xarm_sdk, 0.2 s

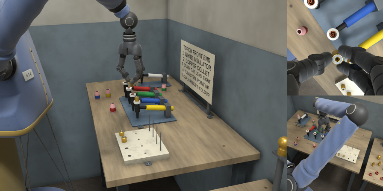R 608 15 199, -1 0 -100, 94 -33 0, 7, tips 0 -15 176, 15 14 178, -15 14 178. Base. Camera 731 -1221 611, -5 93 -37, 100 4 -2
arm.set_servo_cartesian([607.6, 14.5, 199.1, -179.8, 0.3, 70.5])
arm.set_gripper_position(39)
arm.move_thumb(0.0, -15.5, 175.9)
arm.move_index(15.2, 14.2, 178.2)
arm.move_middle(-15.2, 13.7, 177.7)
base.move(0.0, 0.0, 0.0)

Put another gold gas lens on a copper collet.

arm.set_servo_cartesian([607.0, 38.6, 192.3, -179.7, 0.1, 75.1])
arm.set_gripper_position(0)
arm.move_thumb(0.0, -3.3, 170.7)
arm.move_index(15.2, 3.9, 174.4)
arm.move_middle(-15.2, 3.9, 173.6)
